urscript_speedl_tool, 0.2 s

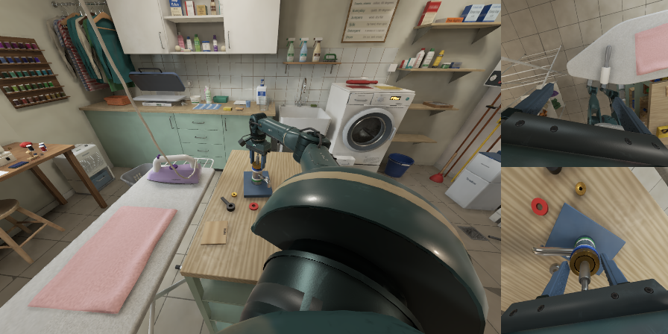R 34 429 686, 0 100 0, -72 0 69, 58. L -515 136 -149, 0 100 0, 53 0 85, 110. Base. Head -58 33. Camera 564, 0 55 84, 100 0 0

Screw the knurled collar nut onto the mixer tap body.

speedl(in_tool([0.000, 0.000, 0.000, 0.00, 0.00, 0.00]), a=5) # right
rq_move(159) # right
speedl(in_tool([0.000, 0.000, 0.000, 0.00, 0.00, 0.00]), a=5) # left
rq_move(0) # left
set_base([0.000, 0.000, 0.00])
set_head([0.00, 0.00])
